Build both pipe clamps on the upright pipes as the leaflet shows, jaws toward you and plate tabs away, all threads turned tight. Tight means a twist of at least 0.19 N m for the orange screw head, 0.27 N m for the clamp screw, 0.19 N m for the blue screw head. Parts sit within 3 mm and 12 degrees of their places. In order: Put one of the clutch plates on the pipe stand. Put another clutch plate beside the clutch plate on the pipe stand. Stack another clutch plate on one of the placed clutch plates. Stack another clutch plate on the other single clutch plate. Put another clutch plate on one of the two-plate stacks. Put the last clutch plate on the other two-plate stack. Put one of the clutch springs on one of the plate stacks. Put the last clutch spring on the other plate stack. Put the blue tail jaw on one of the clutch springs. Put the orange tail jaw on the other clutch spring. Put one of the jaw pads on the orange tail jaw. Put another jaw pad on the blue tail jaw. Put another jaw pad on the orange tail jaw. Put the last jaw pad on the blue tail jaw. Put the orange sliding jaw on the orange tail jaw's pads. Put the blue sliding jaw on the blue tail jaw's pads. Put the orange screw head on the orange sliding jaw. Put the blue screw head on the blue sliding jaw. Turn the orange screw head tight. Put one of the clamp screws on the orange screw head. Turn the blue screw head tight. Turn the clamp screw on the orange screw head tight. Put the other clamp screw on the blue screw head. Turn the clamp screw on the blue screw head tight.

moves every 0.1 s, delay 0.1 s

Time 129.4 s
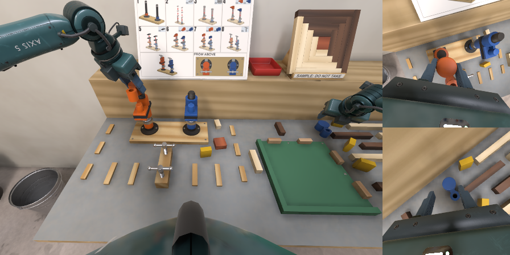C544 R640604372529580553588500453056e626534273 L455567367520592534587499451044e394528294 E500544

hold
R501500501 L500499501
R505505506 L500500507
R509512511500500501500 L500501514
R512517515 L501502516500501501500
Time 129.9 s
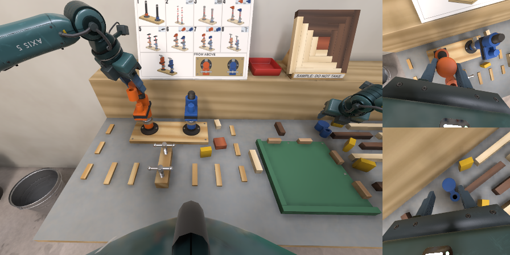C544 R642606374528580553588500453056e624535276 L455568369520592534587500451044e396528296 E500544

R512518515 L501502514
R509517511 L500504508
R505515506500501500500 L500507503
R502514502 L500508500
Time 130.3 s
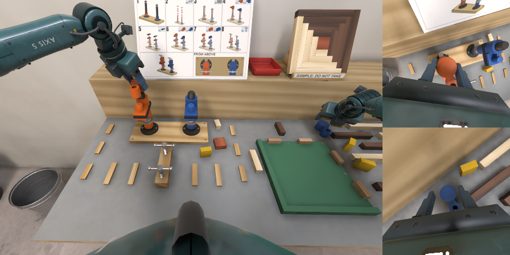C544 R646614379528580553588500453056e619541282 L455570374519592534587500450044e399529298 E500544

R501515500500500500500 L500508499
R501514500 L500509499
R500513500 L500508499
R500507500 L499504499
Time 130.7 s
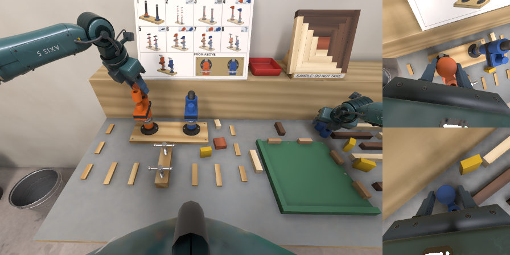C544 R647620380528580553588500453056e617544284 L455574374519592534587501450044e399531298 E500544

R500502499
hold
R500500500500500500478
hold
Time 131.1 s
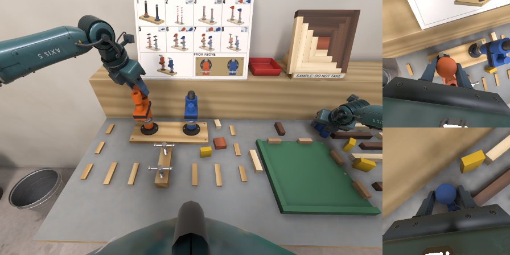C544 R647621380528580553588500453056e617545284 L455574374519592534587500450044e398531298 E500544

hold
hold
hold
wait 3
L500501499500508500500
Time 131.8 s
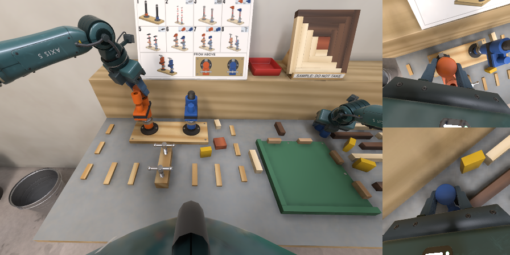C544 R647621380528580553588500453043e617545284 L455574374519592534587500450044e398531298 E500544

L501501499500517500500
L500501499500520499500
L500501499500519499500
L500501499500519500500
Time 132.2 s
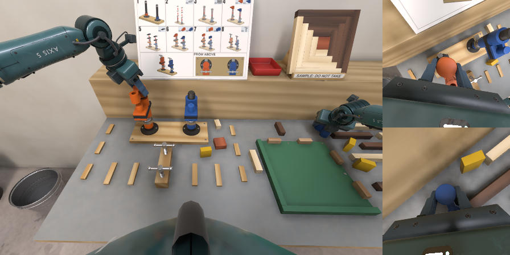C544 R647621380528580553588500453043e617545284 L455574374527592528573500431044e398533298 E500544

L500502499500518500511
L500502500500511500500
hold
hold
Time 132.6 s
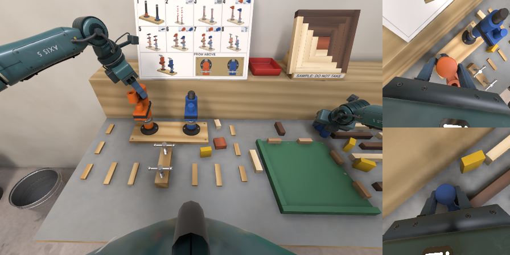C544 R647621380528580553588500453043e617545284 L455575374532592522557500418055e399534299 E500544

L500499500
L500498500
L500495500
L500484500
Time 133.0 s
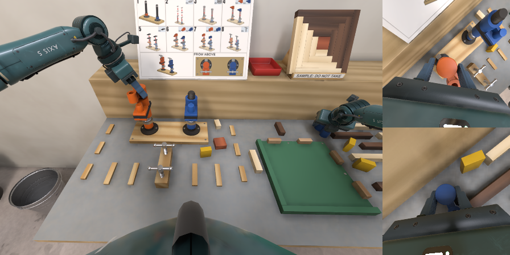C544 R647621380528580553588500453043e617545284 L456574374532592522557500418055e399533299 E500544

L501474499500499500460e503485501
L503481493501496503460
L505494486501492507460
L506500483501490508460
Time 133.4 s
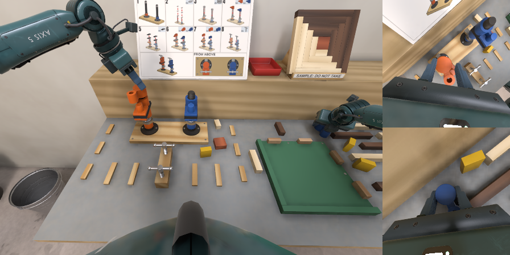C544 R647621380528580553588500453043e617545285 L457567371526593525562504422035e399528298 E500544

L507499483501489508465
L507500484501490508500
L507501485501491508500
L504508490501494505500
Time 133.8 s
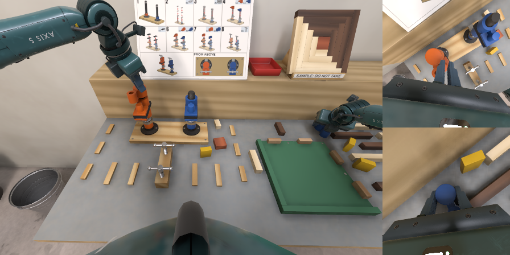C544 R647621380528580553588500453043e617545285 L460567365512595529571513431004e399525298 E500544

L501514496500498502500
L499516499
L500512500
L500506500
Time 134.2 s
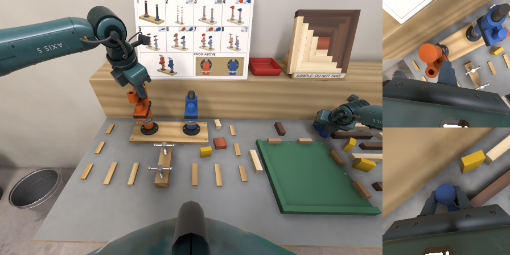C544 R647621380528580553588500453043e617545284 L460572363507595530573515434000e400526298 E500544

L500502500
hold
hold
R500484500 L488500498
R497469500 L474500499
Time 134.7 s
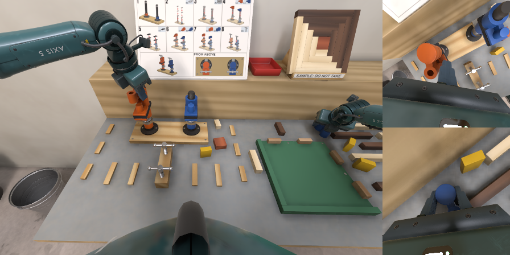C544 R647619380528580553588500453043e617543283 L458573362507595530573515434000e398526297 E500544

R483460497500499500500 L463500509
R468463494500498500500 L460500523
R457471493500498500500 L473500538
R451478492500498500500 L492500546
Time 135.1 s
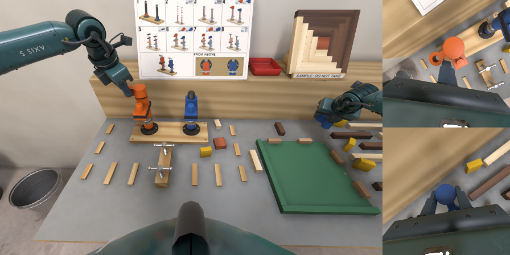C544 R635604378527580554589500455043e622534278 L444573372508595530573515434000e396528296 E500544

R448482492500497500500 L516501543
R448483492500497500500 L535500533
R447482491500497500500e497489503 L547499512e535495516
R447482491500497500500e495488506 L548500491e519494507
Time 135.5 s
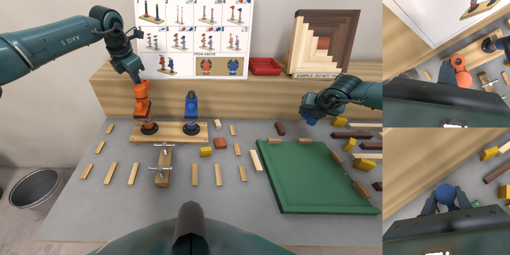C544 R612597374525580555591500458043e622530277 L456573385508595529573514433000e413528305 E500544

R448482491e493489508 L536500470e497495498
R447481491500497501500e490489511 L520500456e479495490
R448482491499497500500 L496500454
R448482491499497500500 L475501459
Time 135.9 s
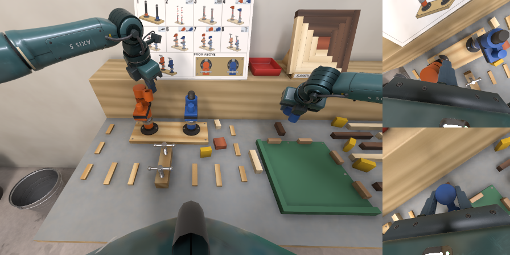C544 R592591371523580555592500462043e620526280 L466573371507595530573516433000e410526304 E500544

R447482491500497500500 L459501476
R447482491500497500500e481486517 L452501496
R449483491e478484518 L458500520
R449482491500498500500e476487519 L470500537
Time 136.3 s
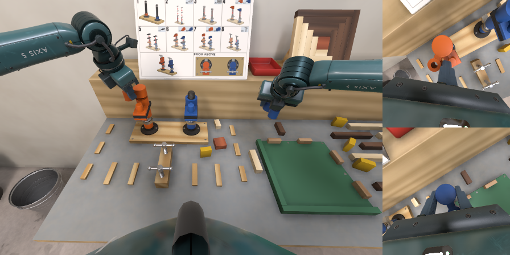C544 R566582366521580556594500465043e610519289 L447573367508595530573515434000e394527294 E500544

R449482492500497501500e474487518 L492500545
R449483491499497501500 L512500546
R449483491499497500500 L534500533
R449483491500497500500 L547500515
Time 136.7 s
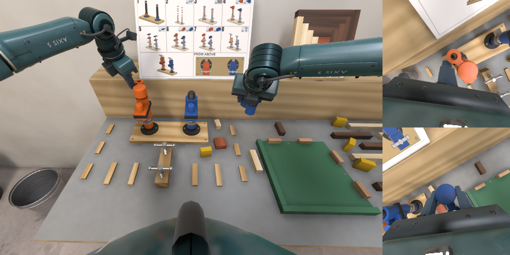C544 R546576363518581556595500469043e602515295 L448574383508595529573514433000e404528301 E500544

R449482491500497500500e465488515 L547499492
R451483491500497500500e464487512 L539500472
R458485492e469490509 L520500458
R469489494500499501500e476493506 L500500452
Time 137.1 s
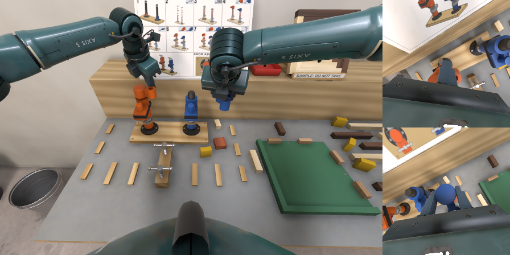C544 R524569359516581556596500473043e586510302 L466574377507595530573515433000e414527306 E500544

R483494497 L477500459
R495497499500499500500 L461501473
L454501496
L455500517
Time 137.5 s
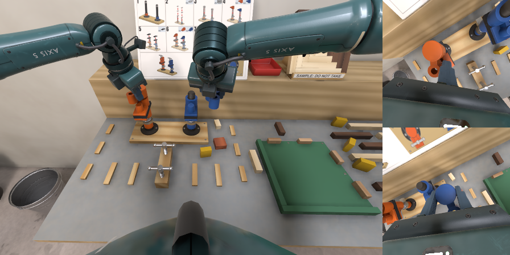C544 R518567358515581557597500474043e580509303 L452574364508595531573515434000e395527295 E500544

R500499500 L469500535e506500505
L487500546e525499519
L512500545e539499526
L532501536
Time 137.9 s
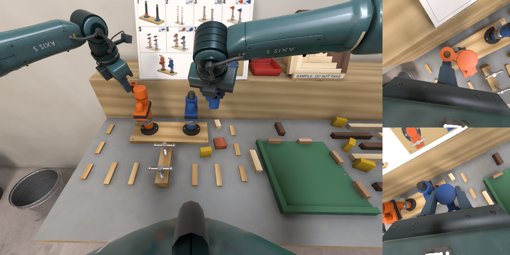C544 R518567358515581557597500474043e580509303 L444574379508595529573514433000e399528298 E500544

L545500516
L548500495
L539500474
L525500459
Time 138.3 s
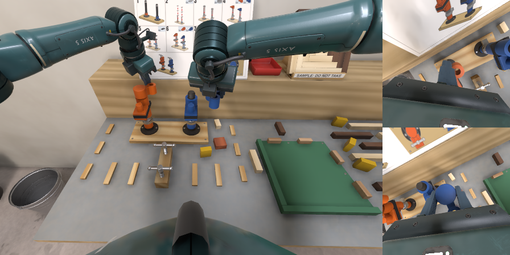C544 R518566358515581557597500474043e580508303 L462574382507595530573515433000e415527306 E500544

L509500460
L496500468
L490500478
L489500486
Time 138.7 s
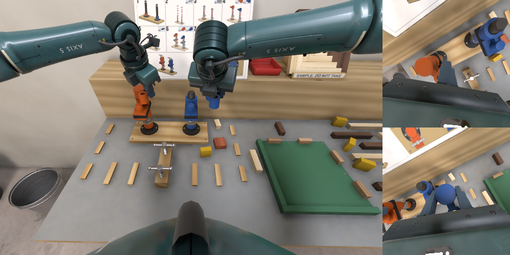C544 R518567358515581557597500474043e580509303 L465574366508595531573516434000e404525301 E500544

L489500491
L489500494
L489500495
L490500497
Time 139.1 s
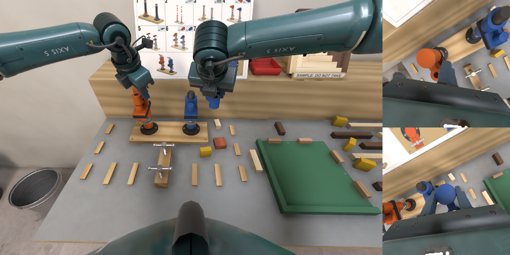C544 R518567358515581556597500474043e580508303 L461574364508595531573515433000e401526299 E500544

hold
hold
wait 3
R497497498
hold
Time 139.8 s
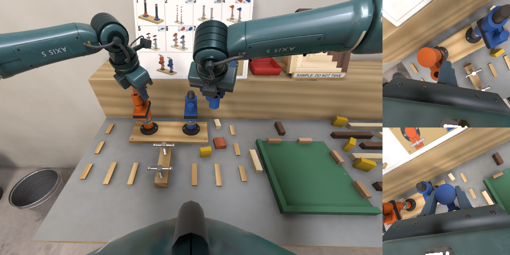C544 R518567358515581556597500474043e579508303 L461574364509595531573515433000e400526298 E500544

hold
hold
R488498505 L499499498
R478498511 L505495498
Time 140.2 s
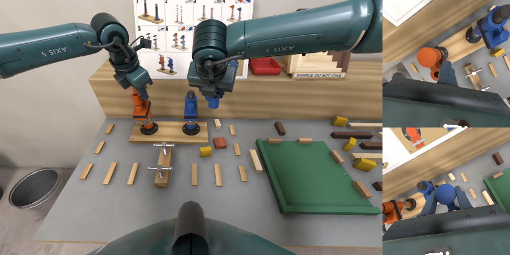C544 R517566358515581556597500474043e577509304 L461574364509595531573515433000e400526298 E500544

R475499512 L507485498
R480499510 L506475498500499500540
R489499506 L508476488498495499540
R496499502 L509483477497490497540
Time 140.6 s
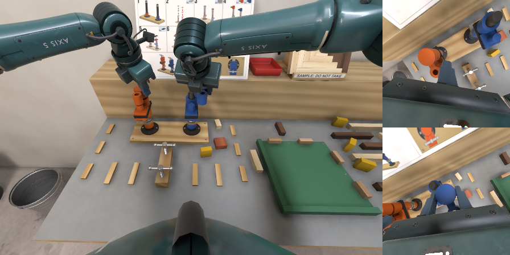C544 R508566364515581556597500474043e569510306 L464567363508595530574515435006e403522299 E500544

L509494469497487496540
L509504465496485496540e493494494
L509510463495485496540e492497494
L509513461495484496540
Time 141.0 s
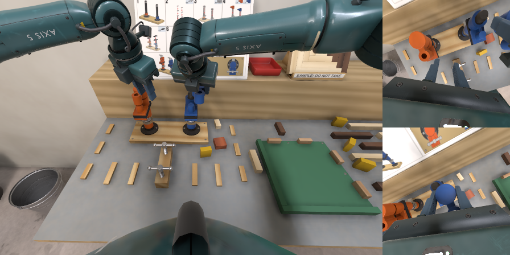C544 R508566364515581557597500474043e569510306 L468566349508596526587507450042e400520297 E500544

L509518461496484497540
L509522461497484498534
L509526462497484499500
L509528463497484499500
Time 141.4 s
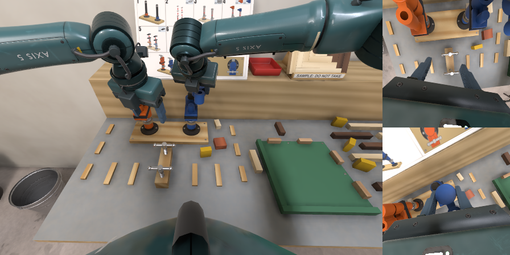C544 R508567364515581557597500474043e569510306 L472573334506597524595501470074e398522296 E500544

L509530463498485500500
L508530465498485500500
L506525471499488500500
L504518479499491500500e509504506
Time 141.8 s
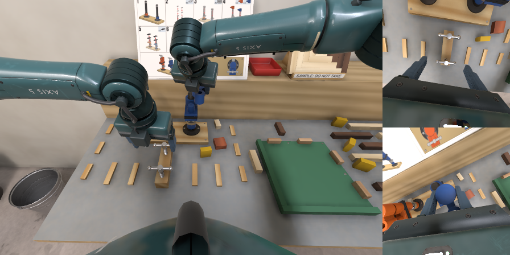C544 R508566364515581557597500474043e569510306 L476586318501598522600500492090e401525299 E500544

L502510489e505500503
hold
hold
hold
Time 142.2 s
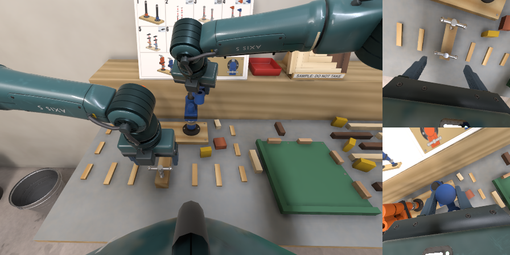C544 R508567364515581557597500474043e569510306 L477591312500598521600500500090e403526300 E500544

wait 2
R501499500
R502499500
R501499500
R500499500
